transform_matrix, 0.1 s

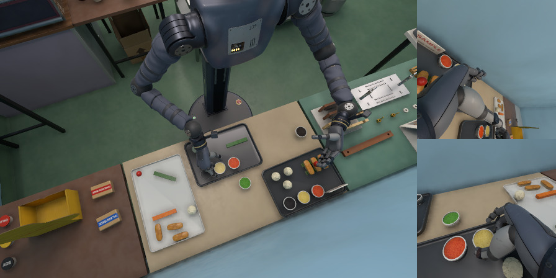R 462 -221 61, 36 53 -77, 83 -56 0, 41, tips 15 8 124, 15 85 126, 7 43 74, -10 40 65, -21 39 58. L 570 152 222, 4 -99 9, -93 0 36, 96, tips 15 12 123, 21 -106 124, 4 -106 125, -13 -107 122, -28 -104 102. Base. Camera 620 -319 1041, -29 10 -95, 36 93 -1
right matrix: 0.429 0.828 0.361 0.462 0.639 -0.561 0.527 -0.221 0.638 0.004 -0.770 0.061; gripper: 0.041; thumb: 0.015 0.008 0.124; index: 0.015 0.085 0.126; middle: 0.007 0.043 0.074; ring: -0.010 0.040 0.065; little: -0.021 0.039 0.058
left matrix: 0.361 -0.932 0.039 0.570 0.102 -0.002 -0.995 0.152 0.927 0.364 0.094 0.222; gripper: 0.096; thumb: 0.015 0.012 0.123; index: 0.021 -0.106 0.124; middle: 0.004 -0.106 0.125; ring: -0.013 -0.107 0.122; little: -0.028 -0.104 0.102
base: 0.000 0.000 0.000

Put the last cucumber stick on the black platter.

right matrix: 0.429 0.828 0.360 0.466 0.639 -0.561 0.527 -0.243 0.639 0.004 -0.770 0.071; gripper: 0.024; thumb: 0.015 0.020 0.124; index: 0.015 0.073 0.125; ring: -0.010 0.041 0.065; little: -0.021 0.039 0.060
left matrix: 0.361 -0.932 0.039 0.570 0.101 -0.003 -0.995 0.152 0.927 0.363 0.093 0.222
